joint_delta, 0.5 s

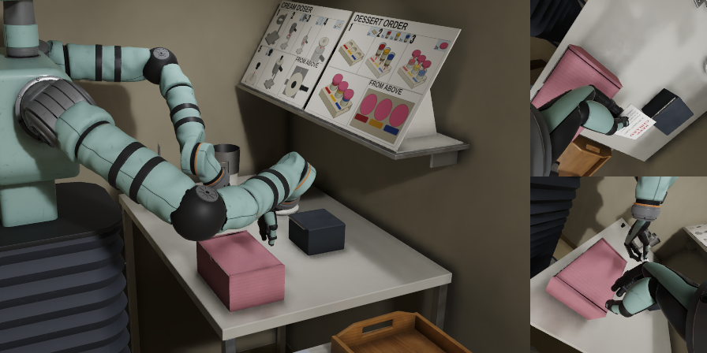R joints 37 54 -40 92 117 -80 -34, 443 -220 159, 0 0 -100, 10 100 0, 16, tips 12 25 104, 18 54 105, 3 54 105. L joints 93 11 -111 89 69 -73 -42, 489 -43 164, 96 -3 -27, 27 0 96, 0, tips 13 -35 103, 17 -42 105, 3 -42 104. Torso joints 378. Base. Camera -151 -1417 765, 41 85 -33, 90 -44 1

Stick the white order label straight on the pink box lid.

R501499499500499500501499t500500500i500499500m500500500 L514382544486628432551501t504478488i499518490m501507497 B500500500
